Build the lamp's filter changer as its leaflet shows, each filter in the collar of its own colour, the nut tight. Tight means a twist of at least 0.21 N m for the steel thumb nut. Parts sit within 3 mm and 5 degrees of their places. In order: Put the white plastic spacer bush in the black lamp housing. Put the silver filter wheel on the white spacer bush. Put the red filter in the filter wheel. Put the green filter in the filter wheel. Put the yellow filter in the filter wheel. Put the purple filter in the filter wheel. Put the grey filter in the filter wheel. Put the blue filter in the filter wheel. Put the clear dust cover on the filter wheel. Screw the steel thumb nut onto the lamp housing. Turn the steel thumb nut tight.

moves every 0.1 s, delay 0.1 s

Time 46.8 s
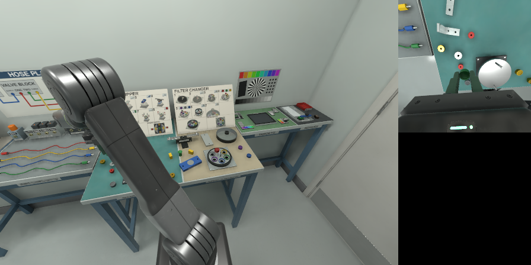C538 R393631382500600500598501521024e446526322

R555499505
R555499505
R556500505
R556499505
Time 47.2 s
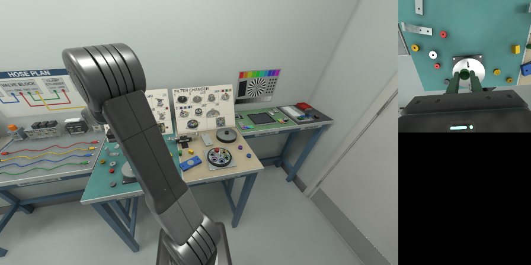C538 R416631384500600500598501521024e459520320

R556499505
R556499505
R555500505
R555499505
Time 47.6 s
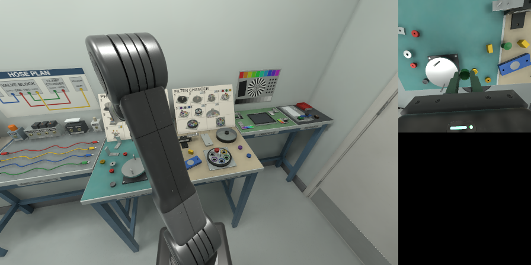C538 R440631386499600500598501521024e469516319

R555499506
R556499506
R556500505
R555500505
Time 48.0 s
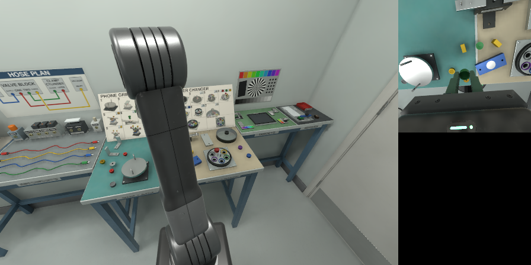C538 R464631389499600500598501521024e478515318

R555499506
R555499506
R555500505
R555500505
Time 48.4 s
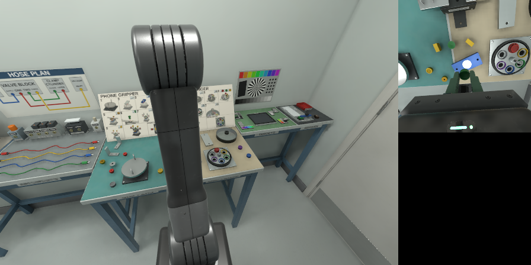C538 R488631391499600500598501521024e485514319

R555499506
R555499506
R555500506
R555501506
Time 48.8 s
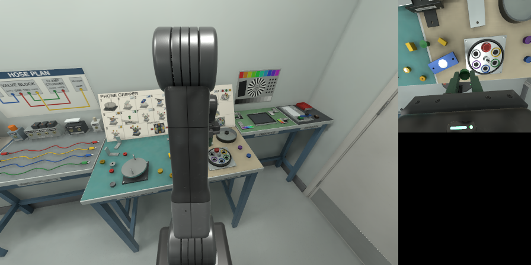C538 R511631394499600500598501521024e493515323

R554505506
R551511505
R537524504
R521535503
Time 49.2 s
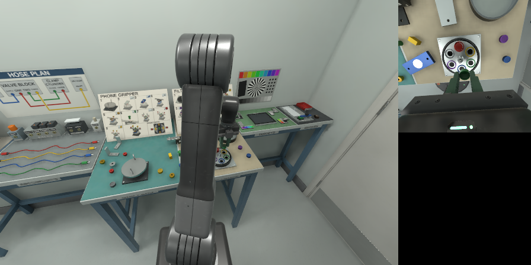C538 R532636396499600500598501521024e501519331

R509533502
R502523500
R499511499
hold
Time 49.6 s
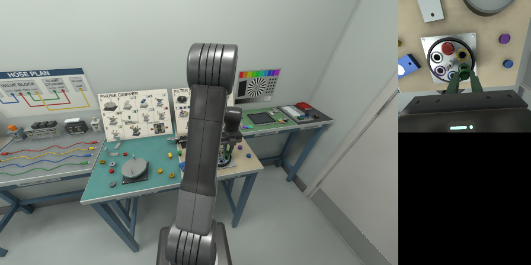C538 R534647396500600500598500521024e503523338

R499500499
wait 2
R499503499
R499506499
hold
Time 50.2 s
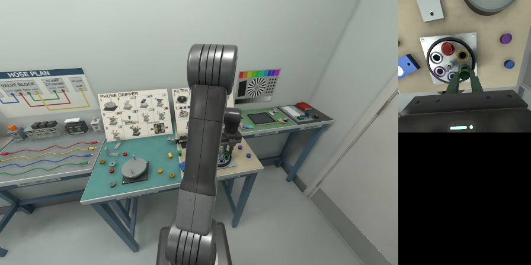C538 R534649396500600500598500521024e504524340

hold
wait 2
R499500499
R498500499
hold
